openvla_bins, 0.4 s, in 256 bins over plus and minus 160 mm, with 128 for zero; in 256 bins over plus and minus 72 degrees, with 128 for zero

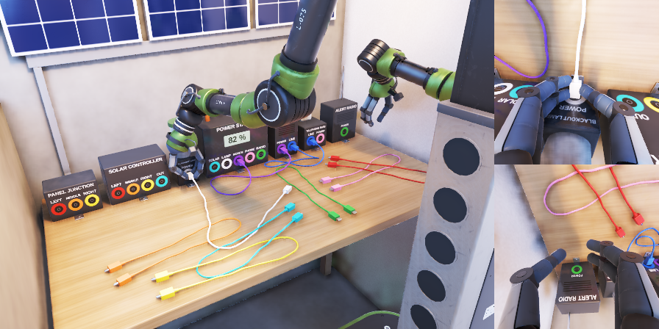R 424 -151 1267, -4 82 58, -88 24 -40, 31, tips 0 -24 145, 12 23 146, -12 23 147. L -177 29 1165, 11 84 53, -89 32 -32, 9, tips 0 11 143, 12 -16 146, -12 -15 146. Base. Camera 584, -4 -89 -45

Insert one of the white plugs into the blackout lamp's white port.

127 128 129 128 128 128 62 128 128 128 128 128 128 128 128 128 131 130 123 128 128 128 0 128 128 128 128 128 128 128 128 128 128 128 128
